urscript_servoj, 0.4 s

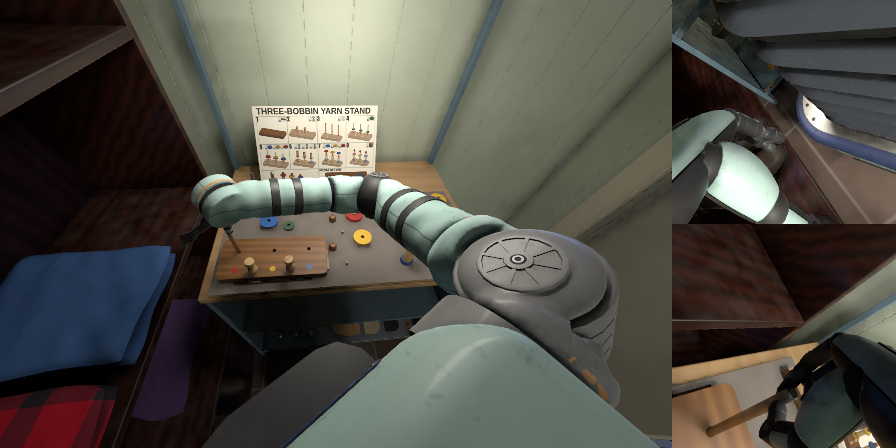R joints 61 31 -57 98 60 -103 103, 530 -45 972, 4 0 -100, 100 -1 4, 1, tips 15 28 90, 16 46 91, 5 38 53. L joints -16 15 -32 43 -36 3 38, 39 247 466, -25 13 -96, -85 44 28, 81, tips 13 10 103, 18 -89 104, 3 -90 105. Torso joints 311. Base. Head -36 48. Camera 87 -45 1435, 50 -39 -77, -58 -81 4
servoj([1.0726, 0.5324, -0.9997, 1.7136, 1.0546, -1.8016, 1.7931]) # right
rq_move(252) # right
set_thumb([0.015, 0.028, 0.090]) # right
set_index([0.016, 0.046, 0.091]) # right
set_middle([0.005, 0.038, 0.053]) # right
servoj([-0.2818, 0.2532, -0.5575, 0.7441, -0.6329, 0.0504, 0.6657]) # left
rq_move(0) # left
set_thumb([0.013, 0.010, 0.103]) # left
set_index([0.018, -0.089, 0.104]) # left
set_middle([0.003, -0.090, 0.105]) # left
set_torso([0.311])
set_base([0.000, 0.000, 0.0000])
set_head([-0.6205, 0.8365])

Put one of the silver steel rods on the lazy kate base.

servoj([1.0697, 0.5310, -1.0014, 1.7133, 1.0504, -1.7993, 1.7937]) # right
rq_move(255) # right
set_thumb([0.015, 0.034, 0.088]) # right
set_index([0.017, 0.040, 0.088]) # right
set_middle([0.005, 0.037, 0.053]) # right
set_base([0.000, 0.000, -0.0003])
